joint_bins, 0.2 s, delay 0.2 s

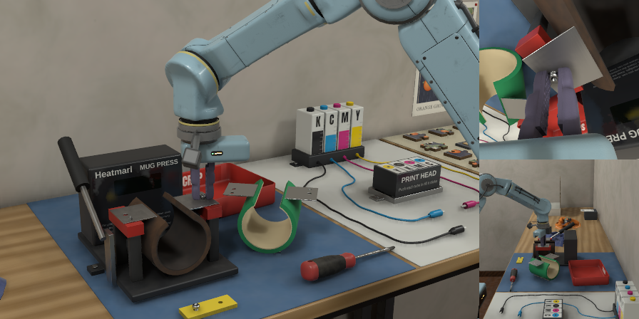R joints -44 30 -8 93 -14 67 37, 475 331 125, 0 0 -100, 35 94 1, 10. Torso joints 417. Camera -409 760 497, 83 -47 -31, -49 -87 0

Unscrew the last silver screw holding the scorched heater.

142 127 149 130 116 128 54 0 128
